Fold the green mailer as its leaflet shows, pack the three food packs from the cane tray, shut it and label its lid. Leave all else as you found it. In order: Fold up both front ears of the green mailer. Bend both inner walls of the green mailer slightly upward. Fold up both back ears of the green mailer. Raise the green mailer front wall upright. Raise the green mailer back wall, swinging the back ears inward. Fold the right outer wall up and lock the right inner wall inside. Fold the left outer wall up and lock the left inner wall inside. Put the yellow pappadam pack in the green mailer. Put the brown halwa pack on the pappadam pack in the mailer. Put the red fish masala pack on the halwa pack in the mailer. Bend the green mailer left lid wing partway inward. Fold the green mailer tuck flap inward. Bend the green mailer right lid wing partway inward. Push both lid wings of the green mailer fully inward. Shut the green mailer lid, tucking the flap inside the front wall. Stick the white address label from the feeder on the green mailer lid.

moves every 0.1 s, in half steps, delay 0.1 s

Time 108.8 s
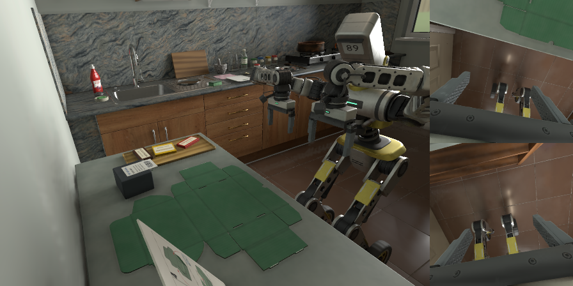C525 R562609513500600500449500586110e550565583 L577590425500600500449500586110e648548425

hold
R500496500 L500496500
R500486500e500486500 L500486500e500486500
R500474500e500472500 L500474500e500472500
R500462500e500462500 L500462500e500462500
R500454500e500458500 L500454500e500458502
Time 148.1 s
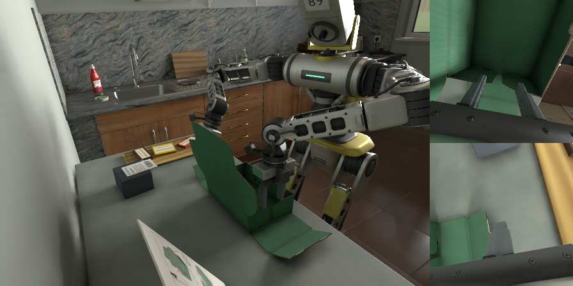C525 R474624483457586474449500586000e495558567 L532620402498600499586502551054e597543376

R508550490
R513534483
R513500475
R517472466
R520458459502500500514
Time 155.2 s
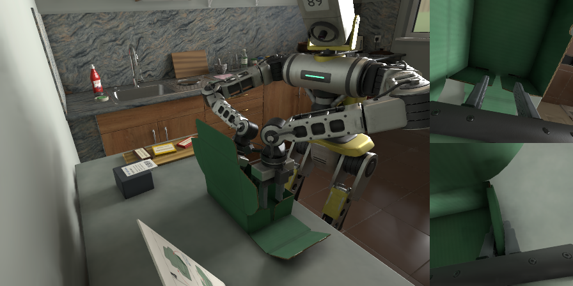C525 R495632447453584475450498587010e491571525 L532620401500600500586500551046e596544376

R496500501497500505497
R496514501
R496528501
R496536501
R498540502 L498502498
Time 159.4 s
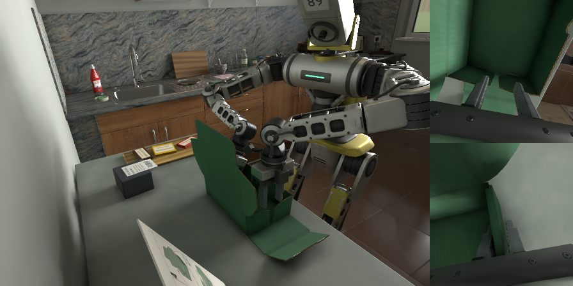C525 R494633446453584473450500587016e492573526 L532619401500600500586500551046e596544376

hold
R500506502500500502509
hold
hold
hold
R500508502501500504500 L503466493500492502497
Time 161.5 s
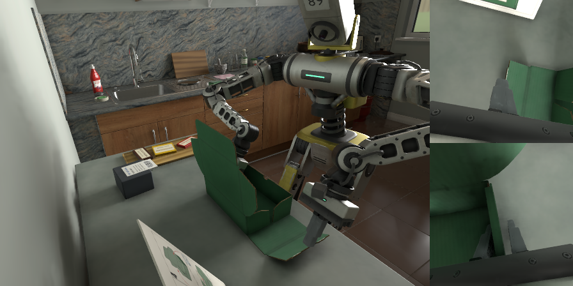C525 R493634448449584483450487586024e492572521 L546623359458587476450500587000e636549370

R497528507500500508500 L496502499
hold
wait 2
L498500500
hold
hold
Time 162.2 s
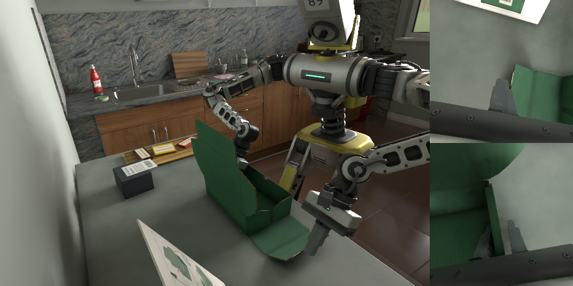C525 R493634447449584483450487586024e492572521 L545623359457586475450500586000e636549370

hold
L493528497500502500500
L487550499
L483534508
L481498516
L478470529
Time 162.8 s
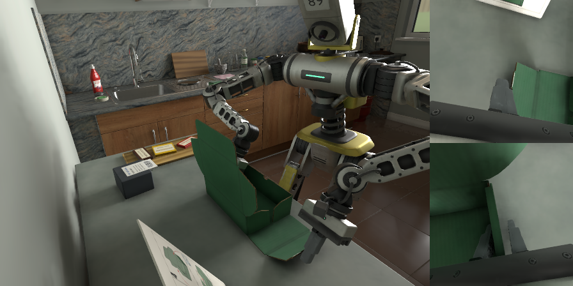C525 R493634447449584483450487586024e492572521 L543629360456586475450500587000e632552370

L474456539502502500514
L470454548502502500500e477478497
L470454548500500498539
L472452547
L471452545500500500517
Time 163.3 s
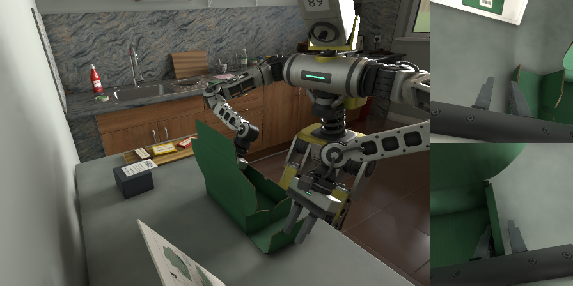C525 R493634447449584483450487586024e492573521 L537617371457587475450500587039e626547370

L472456547
L468464550500500500512
L467476554
L465490555
L465506555e448498507
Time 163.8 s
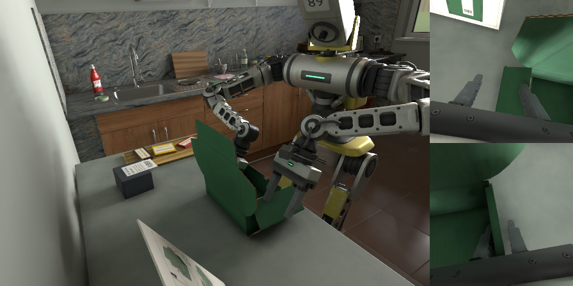C525 R493634447449584483450487586024e492573521 L529608384457587475450501587067e616544371

L467520552e447502510
L471534545502500500500e451512511
L477542536502502500503e459520511
L485544524
L490544512500500500483
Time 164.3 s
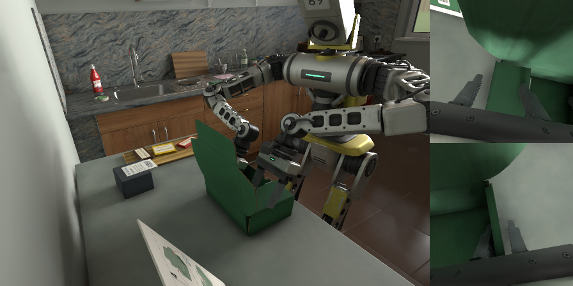C525 R493634447449584483450487586024e492572521 L522614397456586475451500587070e604548373

L495544505
L498544500500500498472
L501542496
L503544497502502500490
L504540491499502504500
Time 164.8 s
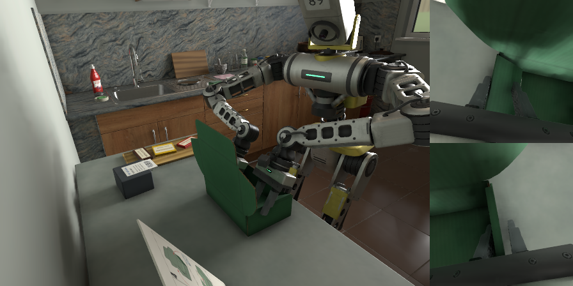C525 R493634448449584483450487586024e492572521 L522624396457586474450501586032e603553374

R499530504 L505538493498502509490
L504524491497500507488
L503520493500500500490
L503520493502500498490
L503518493502500498491
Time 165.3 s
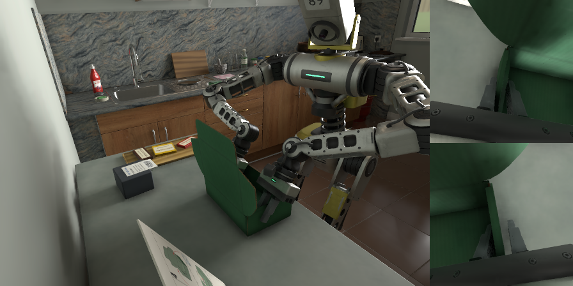C525 R493634448449584483450487586024e492572521 L523629395452583472450500587015e605556373

L501516496e496498501
L500518498
L500530498
L500544498502500498497
L500546500
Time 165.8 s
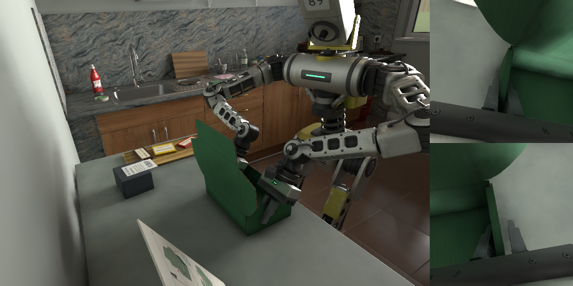C525 R493634447449584483450487586024e492572521 L523631394452583472450500587009e605557374

L500544500
L502544500
L502546500
L502546500
L500546500
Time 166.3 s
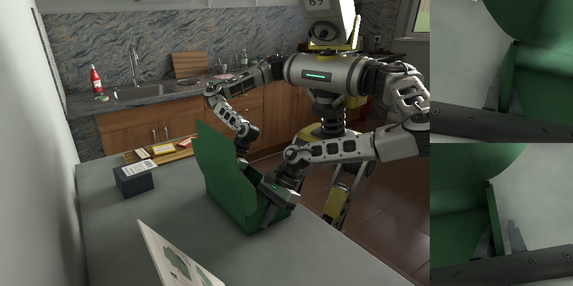C525 R493634447449584483450487586024e492572521 L523634394453584473450500587010e605558374

hold
hold
R498516502497500505500 L500526498498502498507
R500502500495502503504 L501508496493502497518
R500488498491502504500e495492507 L501486494490500500500e496488501
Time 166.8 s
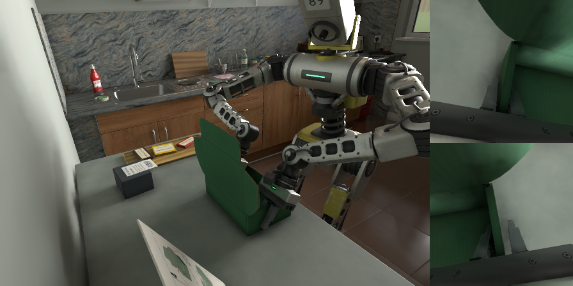C525 R493634448450585482450488586024e492573522 L524634394455585473451502587027e604558374

R503470497488502503500 L501464494490498502500
R512444499488500501500 L507438503497500503500
R519428504491500498500 L515424511503500505500
R524420507491500498500 L520420514505500505500
R522426507493500497500e490466510 L518426515505500505500e529460492
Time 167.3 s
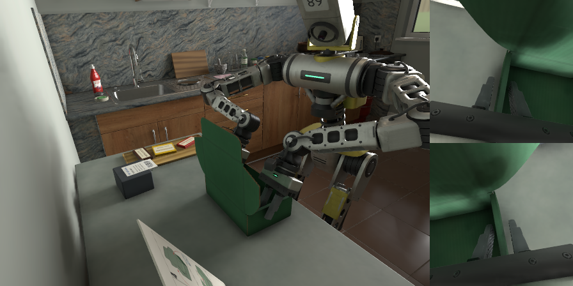C525 R496621448451584476451496587028e490567525 L526620395454584471451503587027e609550372

R513454505495500497500 L510454510505500503500
hold
hold
hold
hold
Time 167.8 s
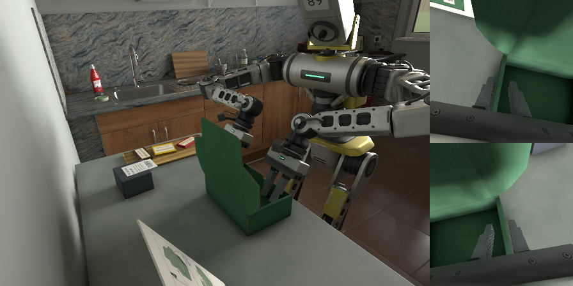C525 R499613449452584473451500587028e489564526 L528612397453584473451500587027e611546371

hold
R500502502
L502500500
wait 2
L500502500
hold
B500500504
B500500516
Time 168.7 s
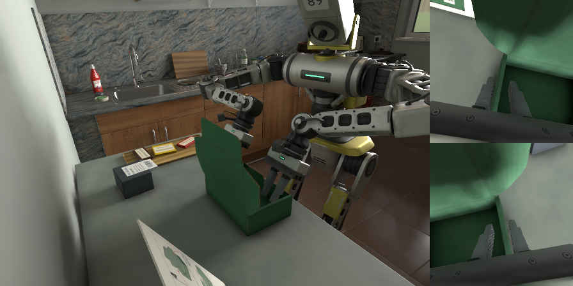C525 R499613449452584473451500587028e489564526 L528612397453584473451500587027e612546371

R502500500 B500500533
B500500550
R502500498 L502500498 B500500561
R502500498 B500500566
L502500500 B500500566
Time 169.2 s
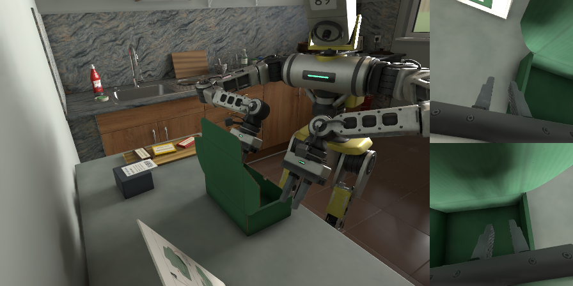C525 R508613432457584466437500578028e486564504 L546612385458584466437500578027e635546375

B500500562
B500500552
B500500537
L498502500 B500500519
R498502502
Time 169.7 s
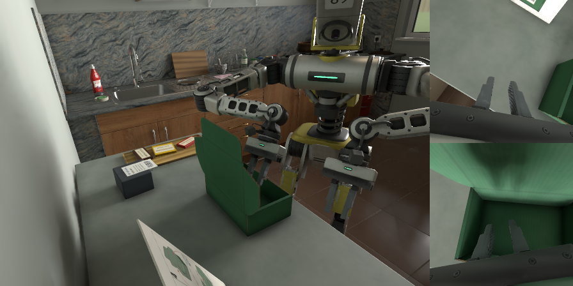C525 R522613415464584458424500565028e486564484 L568612376465584459424500565027e655547382

R497502503 L496500501
hold
R500500500
hold
hold
R495498507502500500507
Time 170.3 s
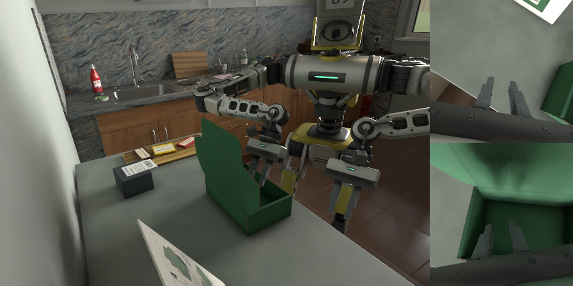C525 R522613415464584458424500565028e486564484 L568612376465584459424500564027e654547381

R476484538508500498500
R454468572511500495507
R444460590515500495500
R443460593517500494507
R443460593517500494500e476460606
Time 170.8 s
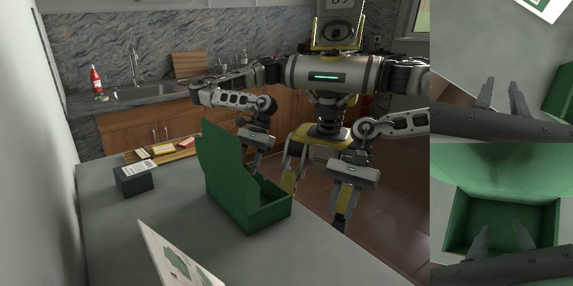C525 R512606431467588466423496564049e479558503 L568612376465584459424500565027e654547381

R441462593517500494507e485458610
R441464593517500494500
R438468591517496494506
R436474592515492495500
R434480592513490495507
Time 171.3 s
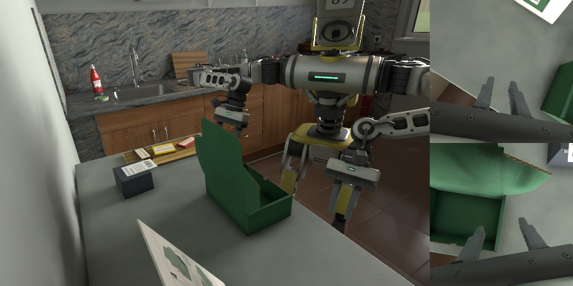C525 R496597455473594479422491561062e479549535 L568612376465584459424500565027e654547381

R432486591511486495500
R431494587509480496507
R429502587509476496500
R427508586507474496506
R426516582505470497500
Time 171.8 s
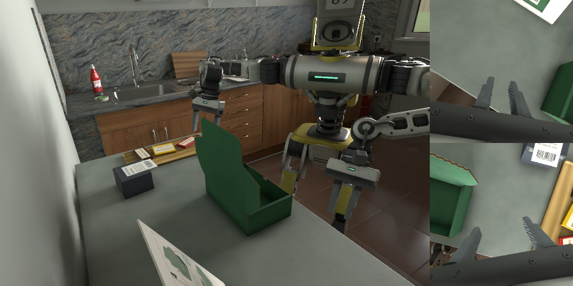C525 R478595480480597483412490546082e493546563 L568612376465584459424500565027e654547381

R426522580503466495506e549494557
R425526578503464495500e540500542
R427530578501462496505e528500526
R427534576501460496500e518500517
R426536574499460496506e505502505
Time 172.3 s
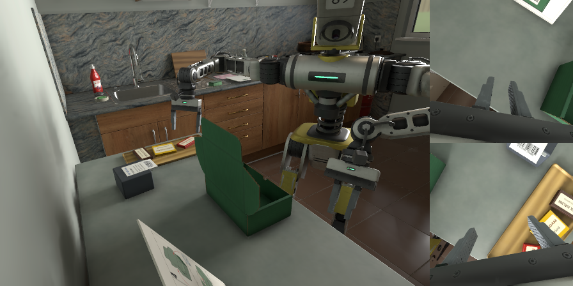C525 R458601501491598480402494516093e502545573 L568612376465584459424500564027e654547381

R426538572499460496500
R426538572499458496506
R426538574499458496500
R428538573499458496505
R430538571500460498500
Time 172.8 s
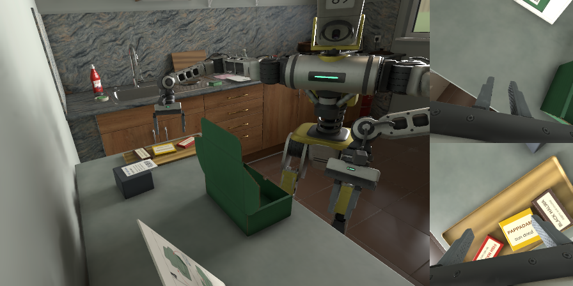C525 R438612521504597477402499479110e497546568 L568612376465584459424500564027e654547381

R433536568500462498500
R455522545500474498500
R481508516
hold
hold
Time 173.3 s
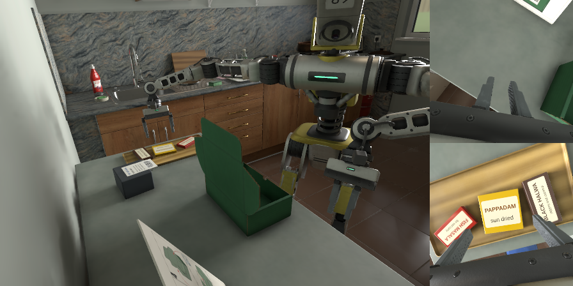C525 R427618532511597478409500458110e490548559 L568612376465584459424500564027e654547381

hold
hold
hold
R500498500
hold
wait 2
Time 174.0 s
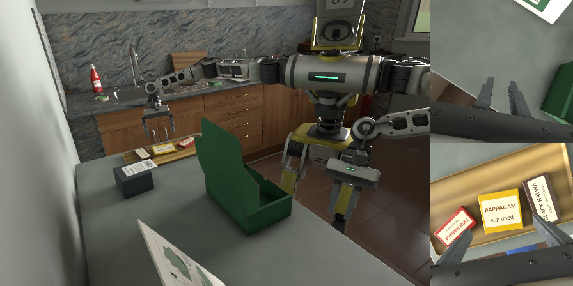C525 R427617532510597478409500458110e490548559 L568612376465584459424500564027e654547381

R513518485500502500500
R524538468500506500500
R530548461500508500500
R529546463500508500500
R519540475
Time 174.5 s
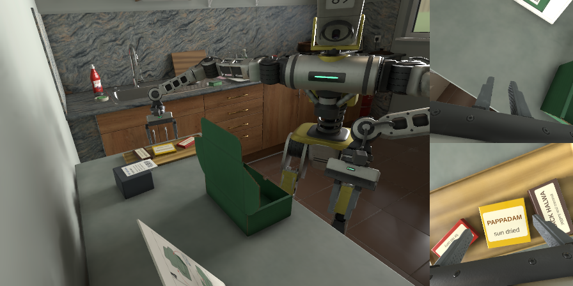C525 R433626525509597478407500462110e491548560 L568612376465584459424500564027e654547381

R510536488
R503534497
R500530500
R500518500
R500514500500500500497
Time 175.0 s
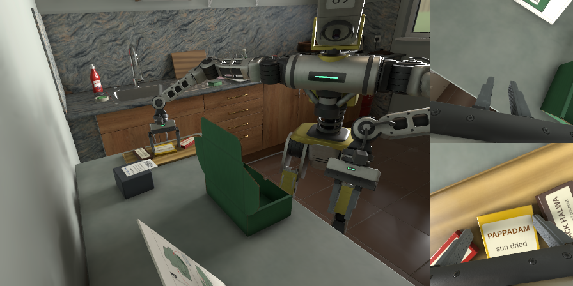C525 R434633523508597477407499463109e490548559 L568612376465584459424500564027e654546381

hold
R502512502503500495497
hold
R504512501503500493497
hold
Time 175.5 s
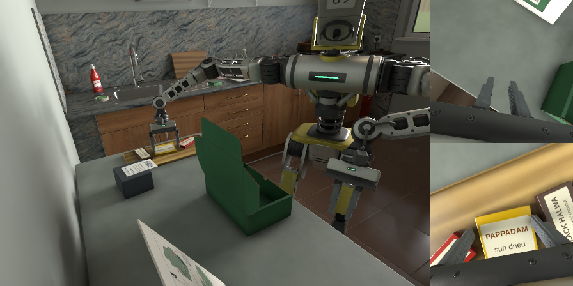C525 R433633523506597476407497464099e490548559 L568612376465584459424500564027e654547381

R505512503503498495497
hold
R505512503503500493497
R504512501503500493500
R505512503503500493496
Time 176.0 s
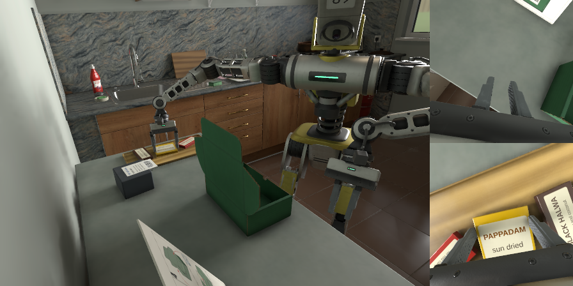C525 R433633523506597476407497463094e490548559 L568612376465584459424500564027e654547381

hold
hold
hold
R501496504
R499482504503500495507
R497482505
